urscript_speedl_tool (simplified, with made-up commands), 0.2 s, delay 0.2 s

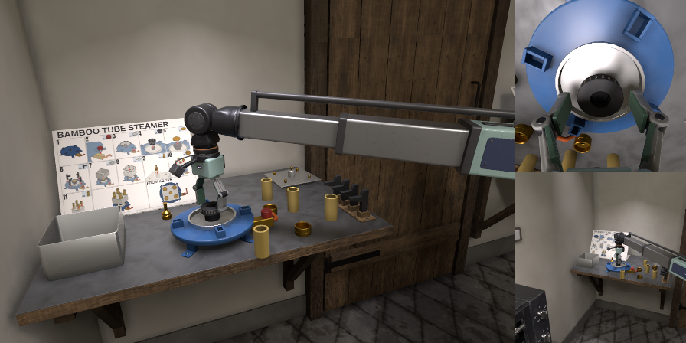R -139 346 796, 0 100 0, -75 0 66, 74. Base. Camera 430, -2 31 95, 100 5 0

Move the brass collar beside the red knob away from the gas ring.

speedl(in_tool([-0.196, -0.066, 0.008, 0.00, 0.00, -0.31]), a=5)
rq_move(59)
set_base([0.000, 0.000, 0.00])
